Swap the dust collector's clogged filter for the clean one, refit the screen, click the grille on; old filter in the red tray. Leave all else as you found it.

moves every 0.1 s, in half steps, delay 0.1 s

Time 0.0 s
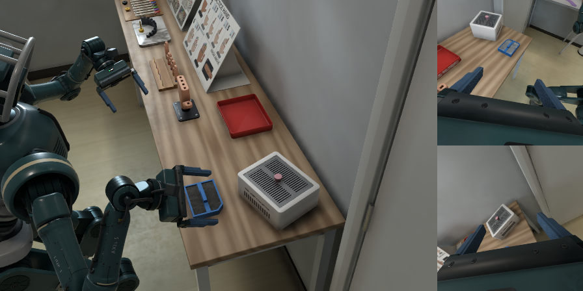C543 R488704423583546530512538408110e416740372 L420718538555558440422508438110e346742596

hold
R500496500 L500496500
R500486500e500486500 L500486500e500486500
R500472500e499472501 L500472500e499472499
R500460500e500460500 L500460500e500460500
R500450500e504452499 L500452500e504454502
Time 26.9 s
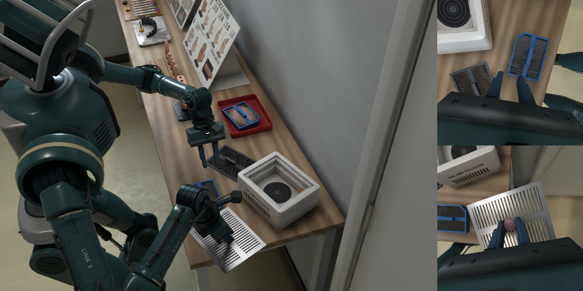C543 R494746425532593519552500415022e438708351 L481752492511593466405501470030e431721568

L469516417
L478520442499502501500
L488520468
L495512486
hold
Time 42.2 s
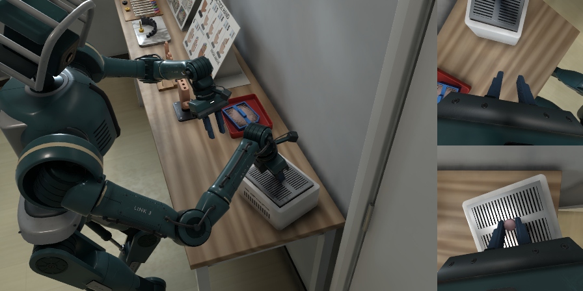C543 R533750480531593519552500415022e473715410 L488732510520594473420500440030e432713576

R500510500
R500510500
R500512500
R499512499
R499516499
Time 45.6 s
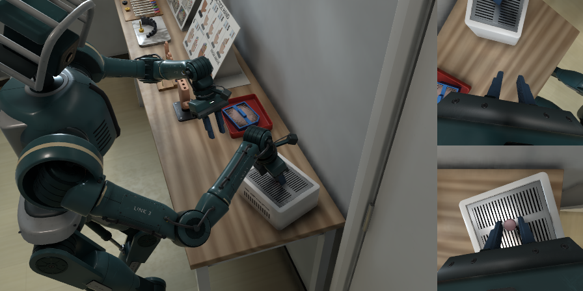C543 R533751480531593519552500415037e473716410 L488732510520594473420500440030e432713576

hold
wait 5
R500502497
hold
hold
R500496500
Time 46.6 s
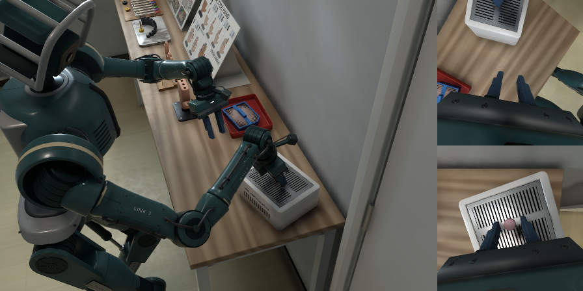C543 R533752479531593519552500415043e473716410 L488732510520594473420500440030e432713576

R500482500
R499464499500500500507
R492440494
R479422489500500500516
R460422479
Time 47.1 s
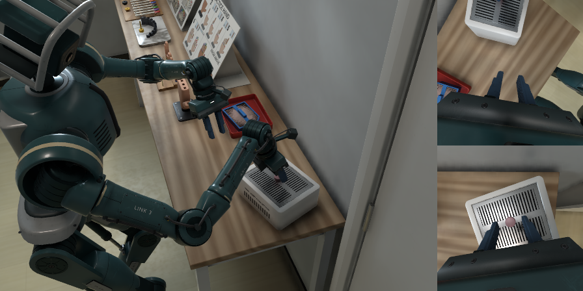C543 R532741479531593519552500415055e475712408 L488732510520594473420500440030e432713576

R446432470e508476458
R442446468e507472451
R446458470e507470454
R459472478e505478466
R472482487e504480478
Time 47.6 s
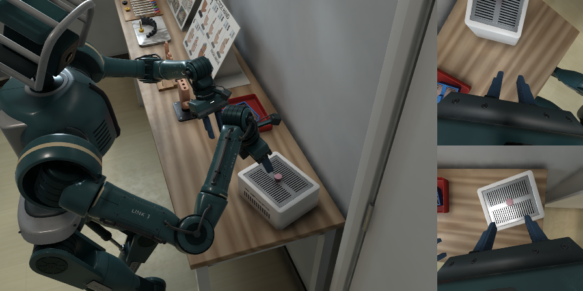C543 R518726471532593519552499415060e477706397 L488732510520594473420500440030e432713576

R486492494e502486487
hold
hold
hold
hold
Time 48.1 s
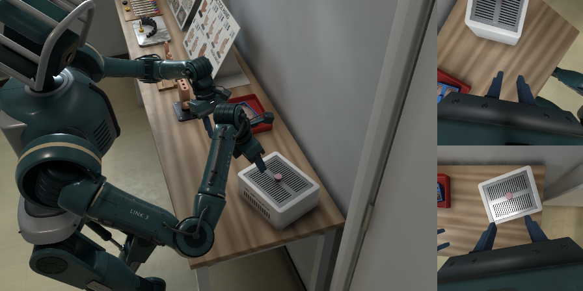C543 R516724470531593519552500415060e477704395 L488732510520594473420500440030e432713576

hold
hold
hold
hold
hold
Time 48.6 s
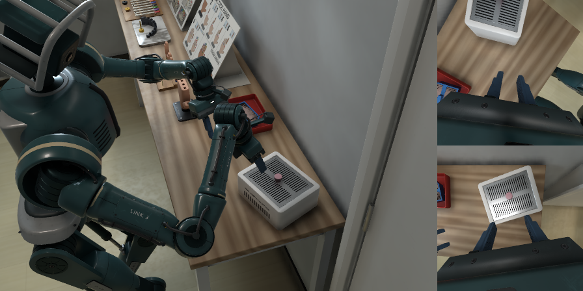C543 R516724470531593519552500415060e477704395 L488732510520594473420500440030e432713576

hold
hold
hold
hold
hold
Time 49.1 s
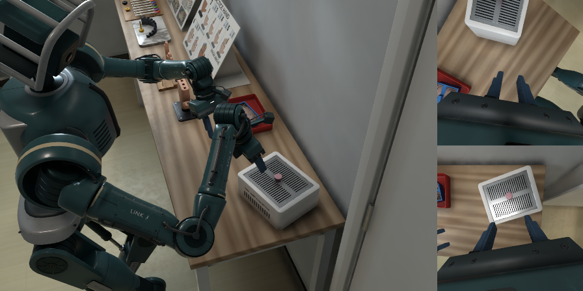C543 R516724470531593519552500415060e477704395 L488732510520594473420500440030e432713576

done
